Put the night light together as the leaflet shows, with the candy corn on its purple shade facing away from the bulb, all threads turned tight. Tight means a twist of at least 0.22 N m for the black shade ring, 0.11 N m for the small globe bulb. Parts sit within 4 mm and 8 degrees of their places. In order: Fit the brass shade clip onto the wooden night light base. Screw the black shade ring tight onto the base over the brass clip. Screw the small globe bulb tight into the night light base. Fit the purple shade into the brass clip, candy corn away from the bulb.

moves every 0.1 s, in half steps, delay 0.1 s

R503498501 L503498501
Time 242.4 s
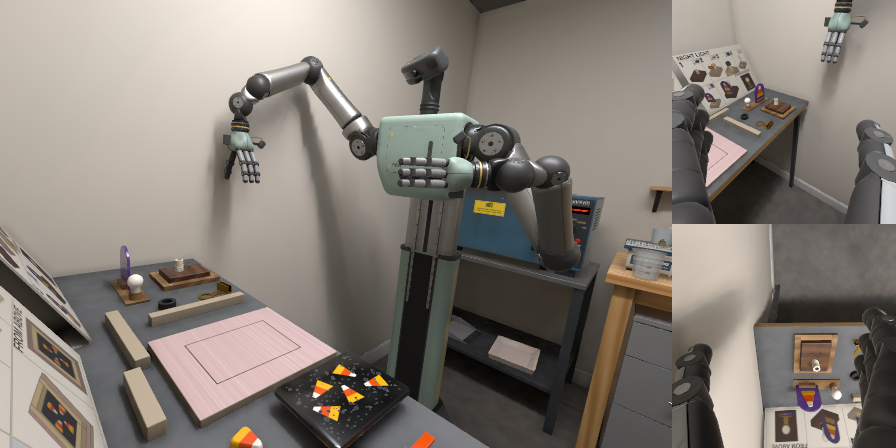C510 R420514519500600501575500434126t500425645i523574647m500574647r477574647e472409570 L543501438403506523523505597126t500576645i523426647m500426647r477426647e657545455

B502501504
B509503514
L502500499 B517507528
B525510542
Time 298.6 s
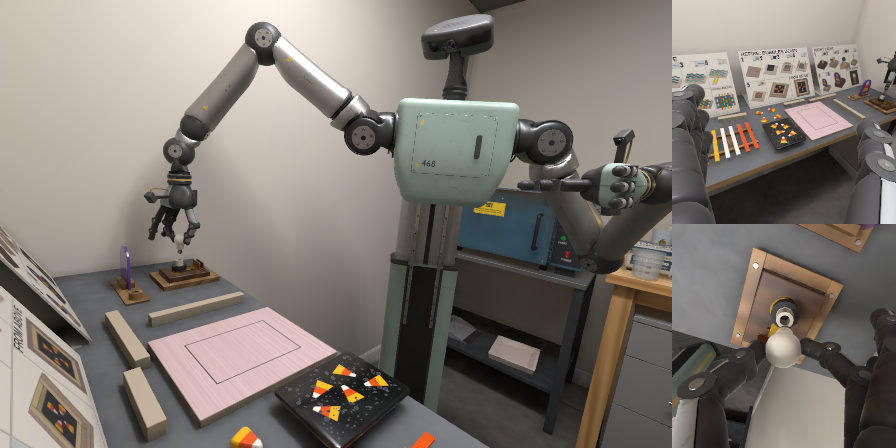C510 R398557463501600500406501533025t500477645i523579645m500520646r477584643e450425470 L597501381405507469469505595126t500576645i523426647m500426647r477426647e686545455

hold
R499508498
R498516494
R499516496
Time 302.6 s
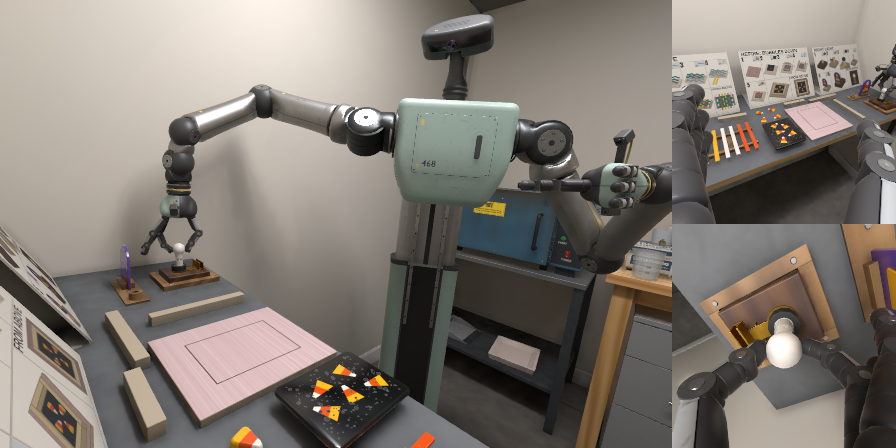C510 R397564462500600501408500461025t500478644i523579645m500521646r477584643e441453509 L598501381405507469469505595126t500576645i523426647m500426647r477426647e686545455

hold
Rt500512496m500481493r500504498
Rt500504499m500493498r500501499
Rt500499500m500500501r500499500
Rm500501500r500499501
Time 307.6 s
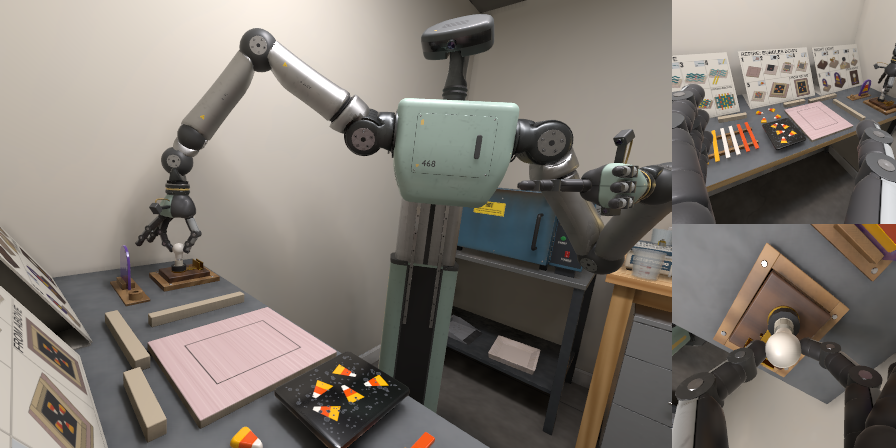C510 R397563462501600500401501512025t500477644i523597633m500520646r477597633e447430468 L597501381405507469469505595126t500576645i523426647m500426647r477426647e686545455

R501496502500588500500i500493505r500493505
R501496504500602500500i500493504r500493505
R503496501501608502500i500493504r500493504
R503496501501610502500i500493504r500493504
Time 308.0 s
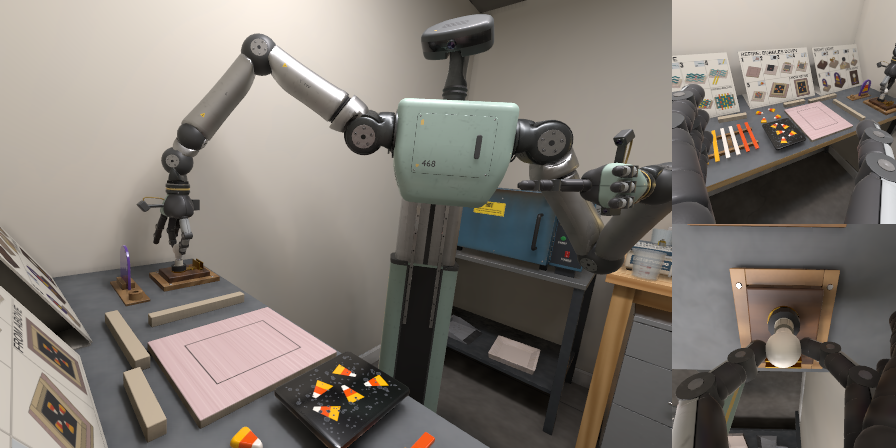C510 R397563462501600500431501572025t500477644i523589639m500520646r477590639e446430475 L598501381405507469469505595126t500576645i523426647m500426647r477426647e686545455

R503496501500608500500i500493504
R503496501499610498500i500493504r500494503
R503496501502610499500i500493503e494512530
R503496501502610499500r500496502
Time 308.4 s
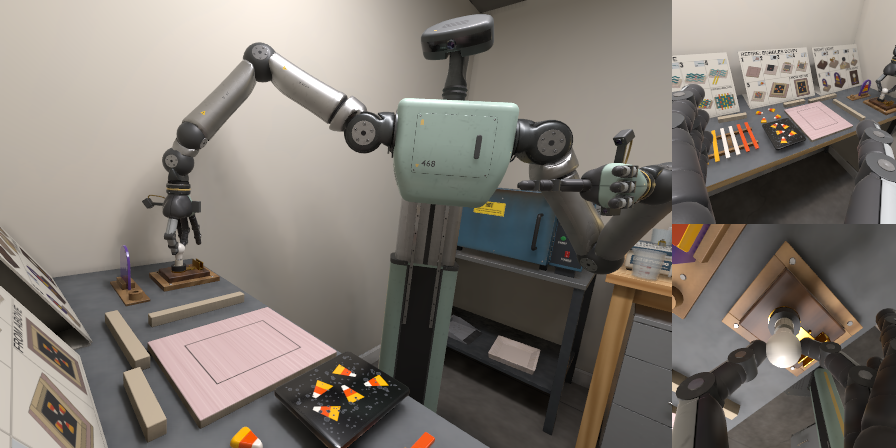C510 R397563462500600499506501600025t500477644i523581643m500520646r477583643e444432485 L597501381405507469469505595126t500576645i523426647m500426647r477426647e686545455

R503496501500608500500r500496502
R503496501500610500500
R503496501500610500500
R502496499500610500500
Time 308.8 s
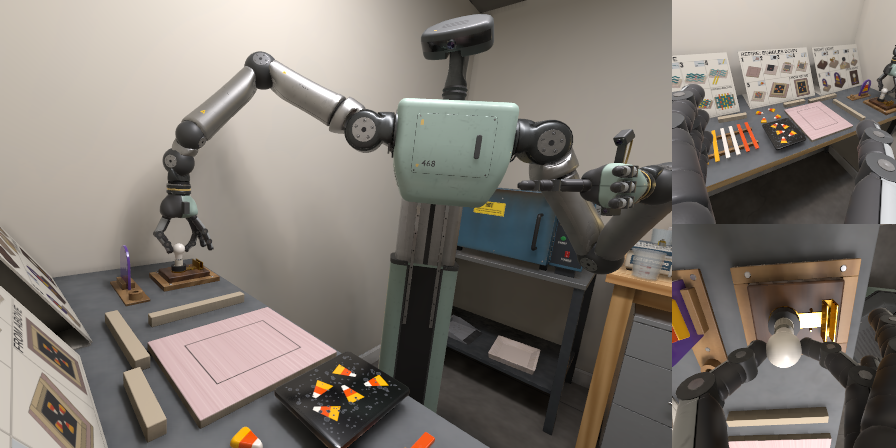C510 R397564462500600500577500564025t500477644i523577645m500520646r477579645e443435492 L597501381405507469469505595126t500576645i523426647m500426647r477426647e686545455

R502496499499610498500
R503496501499608498500
R502496499501610497500
R502498499501608497500
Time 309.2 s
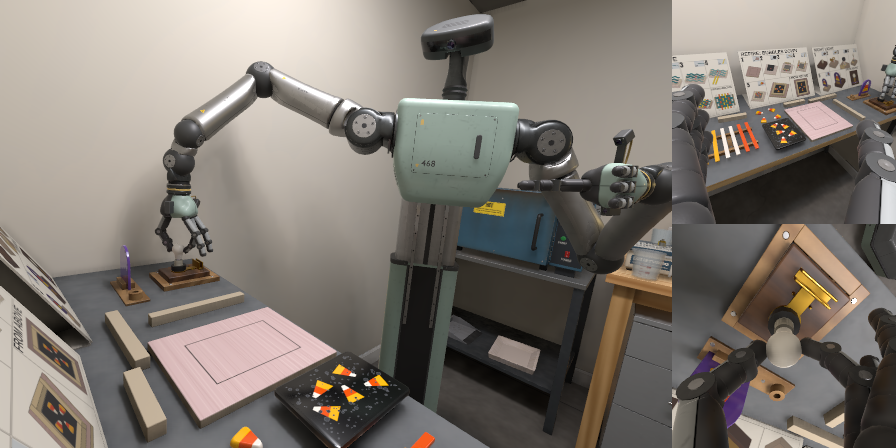C510 R397564462500600500599500487025t500477644i523577645m500520646r477578645e442440499 L597501381405507469469505595126t500576645i523426647m500426647r477426647e686545455

R503496501500610500500
R503498501500610500500
R502498499499608498500
R500496500499610498500
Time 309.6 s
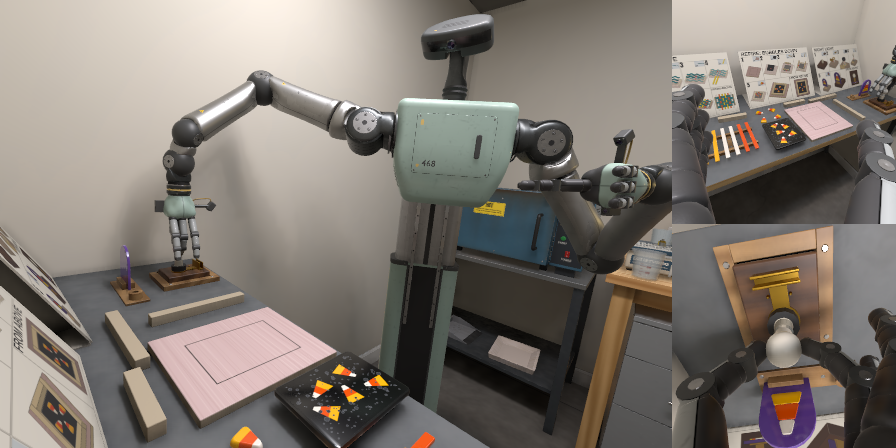C510 R397564462500600500557500418025t500477644i523577645m500520646r477578645e441445503 L598501381405507469469505595126t500576645i523426647m500426647r477426647e686545455

R500496500500610500500
R501496502500610500500
R501496502500608500500
R500498500500608500500
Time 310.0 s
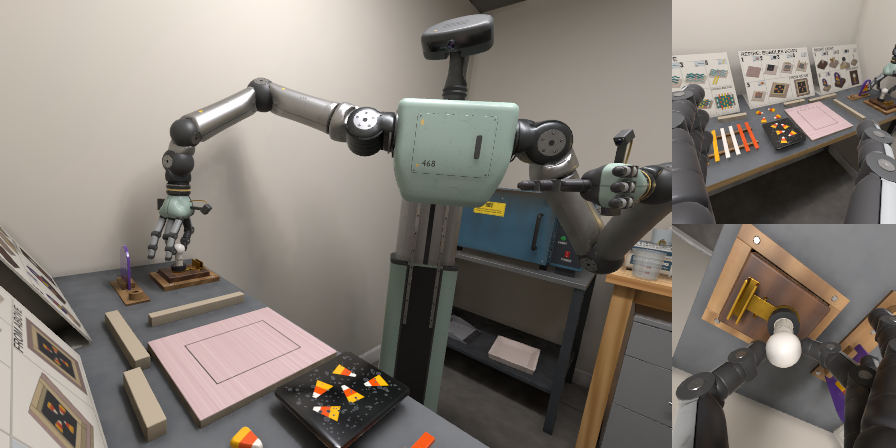C510 R397564462500600501478501402025t500477644i523577645m500520646r477578645e441449506 L597501381405507469469505595126t500576645i523426647m500426647r477426647e686545455

R500498500497608499500
R501496502498610501500
R501496502500610500500
R501498502500608500500
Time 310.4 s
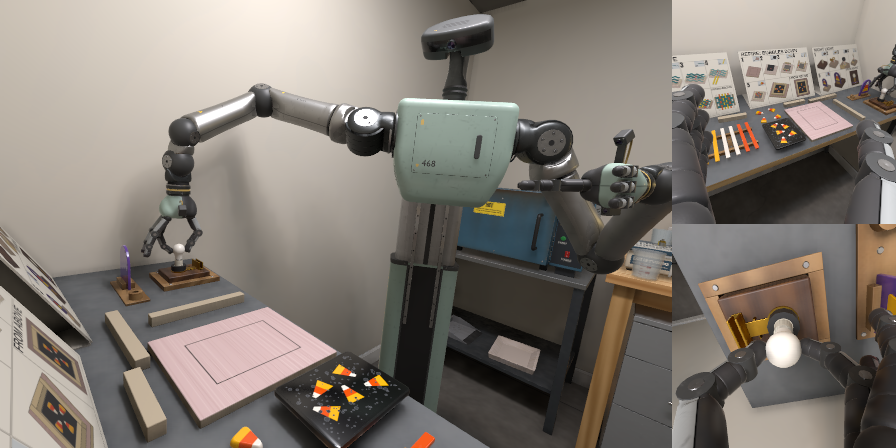C510 R397564462500600500414500449025t500477644i523577645m500520646r477578645e441452509 L598501381405507469469505595126t500576645i523426647m500426647r477426647e686545455

R501498502500596500500
R503496501500578500500
R503498501498546501500
hold
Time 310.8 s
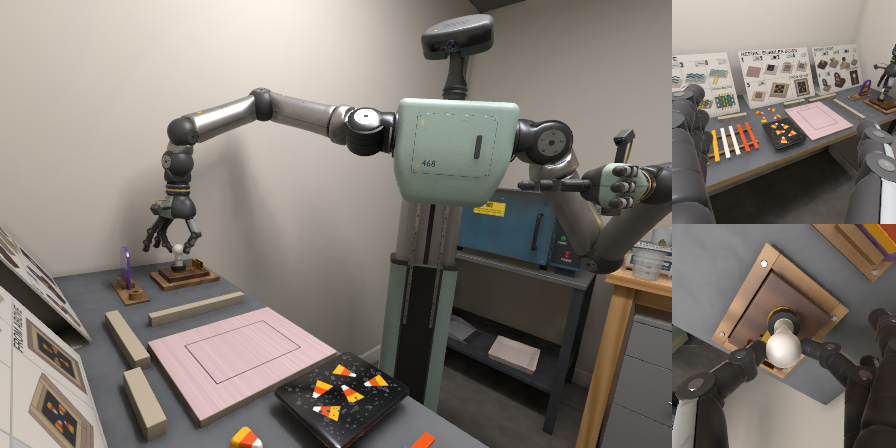C510 R397564462500600500401500512025t500477644i523577645m500520646r477578645e440455510 L597501381405507469469505595126t500576645i523426647m500426647r477426647e686545455

R503496501
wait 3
Rt500508498m500487496
Rt500499500m500499500
Rm500501500
hold
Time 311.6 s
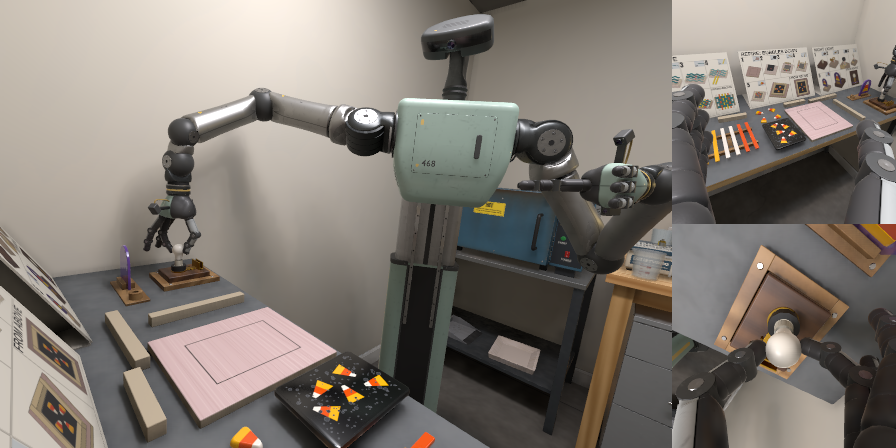C510 R397564462500600500401500514028t500476645i523577645m500521647r477578645e441455511 L597501381405507469469505595126t500576645i523426647m500426647r477426647e686545455

Rt500500499m500500499
Rt500499500i500502499m500501500r500502499
Rt500496500m500505500
Rt500495500
Rt500497500i500504499r500503498
Ri500511494r500513493
R501498502500484500500i500514492m500501500r500516491
